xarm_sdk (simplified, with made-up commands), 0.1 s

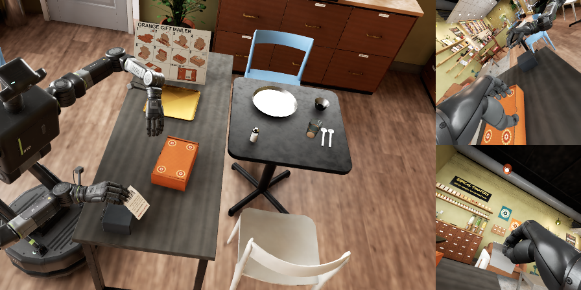R 569 -9 190, 76 49 -41, 45 4 89, 0, tips 15 42 124, 20 54 125, 4 54 124, -12 54 121, -28 51 109. L 449 326 176, 14 -20 -97, -56 79 -24, 49, tips 15 -15 124, 21 -79 126, 4 -79 125, -12 -80 121, -28 -81 109. Base. Camera 1114 -615 1385, -23 63 -74, 87 47 13
right.set_servo_cartesian([568.9, -9.3, 189.9, 114.9, -11.0, 117.8])
right.set_gripper_position(0)
right.move_thumb(15.4, 42.4, 123.6)
right.move_index(20.4, 53.8, 124.8)
right.move_middle(3.9, 53.5, 124.5)
right.move_ring(-12.4, 54.2, 120.8)
right.move_little(-27.9, 51.4, 109.2)
left.set_servo_cartesian([448.7, 326.1, 176.5, -166.0, -0.1, -145.0])
left.set_gripper_position(434)
left.move_thumb(14.8, -14.7, 124.2)
left.move_index(21.3, -78.6, 125.7)
left.move_middle(4.0, -78.8, 125.1)
left.move_ring(-12.3, -79.6, 121.3)
left.move_little(-27.6, -81.2, 109.0)
base.move(0.0, 0.0, 0.0)

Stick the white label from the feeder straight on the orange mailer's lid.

right.set_servo_cartesian([568.8, -8.9, 189.9, 114.9, -11.0, 117.7])
right.move_thumb(15.6, 48.8, 121.5)
right.move_index(20.1, 48.6, 122.8)
right.move_middle(4.1, 50.5, 122.8)
right.move_ring(-11.8, 53.4, 120.1)
right.move_little(-27.8, 51.3, 109.2)
left.set_servo_cartesian([448.5, 326.5, 176.4, -166.0, -0.1, -145.0])
left.set_gripper_position(432)
left.move_thumb(14.9, -14.7, 124.2)
left.move_index(21.2, -78.8, 125.7)
left.move_middle(4.0, -78.5, 124.9)
left.move_ring(-12.2, -79.7, 121.3)
left.move_little(-27.6, -80.5, 108.8)
base.move(-5.9, 55.7, 2.9)
